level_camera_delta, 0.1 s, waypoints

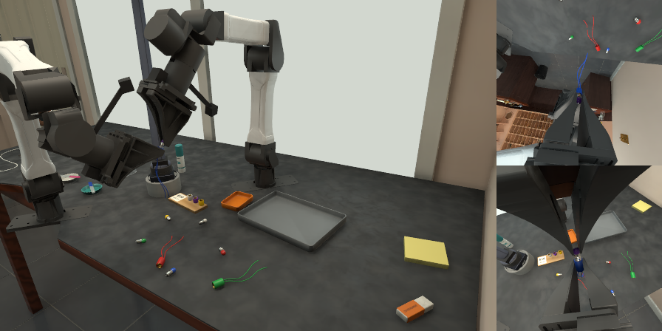R -196 221 636, 65 60 47, 63 -9 -77, 13. L -177 206 654, -45 77 -44, 72 2 -69, 9. Camera 444, -2 38 92, 100 5 0

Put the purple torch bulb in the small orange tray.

R501498500500500499490 L497496501548422546496
